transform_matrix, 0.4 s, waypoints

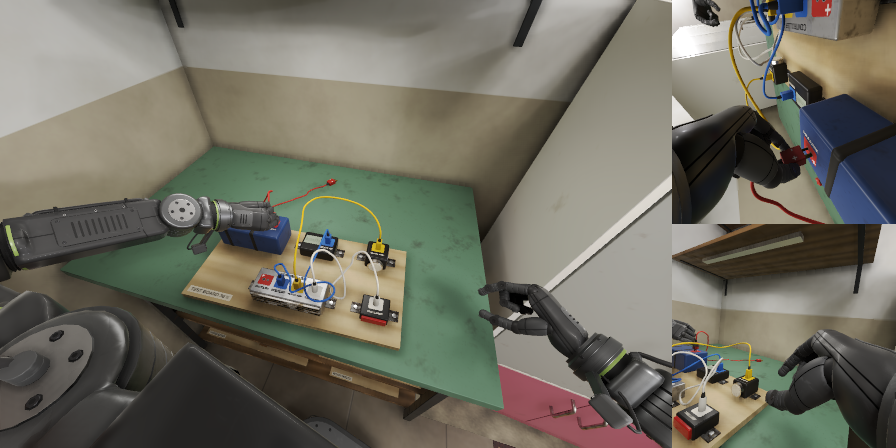R 411 -83 161, 6 79 -61, 77 35 54, 11, tips 13 22 105, 13 56 105, 6 36 62, -8 34 56, -18 33 50. L 435 396 114, 81 21 -55, -24 97 2, 7, tips 12 -26 105, 13 -54 105, 5 -38 52, -8 -36 47, -18 -35 43. Base. Head 29 46. Camera 122 39 546, 61 34 -72, 48 -88 0
right matrix: -0.641 0.765 0.064 0.411 0.499 0.352 0.792 -0.083 0.583 0.539 -0.607 0.161; gripper: 0.011; thumb: 0.013 0.022 0.105; index: 0.013 0.056 0.105; middle: 0.006 0.036 0.062; ring: -0.008 0.034 0.056; little: -0.018 0.033 0.050
left matrix: -0.538 -0.240 0.808 0.435 -0.117 0.971 0.210 0.396 -0.835 0.019 -0.550 0.114; gripper: 0.007; thumb: 0.012 -0.026 0.105; index: 0.013 -0.054 0.105; middle: 0.005 -0.038 0.052; ring: -0.008 -0.036 0.047; little: -0.018 -0.035 0.043
base: 0.000 0.000 0.000
head: 0.501 0.798

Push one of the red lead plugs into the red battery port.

right matrix: -0.640 0.765 0.064 0.411 0.499 0.352 0.792 -0.083 0.584 0.539 -0.607 0.161; gripper: 0.012; index: 0.012 0.056 0.105; little: -0.017 0.033 0.050
left matrix: -0.536 -0.240 0.810 0.435 -0.123 0.971 0.206 0.396 -0.835 0.011 -0.550 0.112; gripper: 0.000; thumb: 0.014 -0.042 0.099; index: 0.016 -0.038 0.100; middle: 0.005 -0.038 0.053
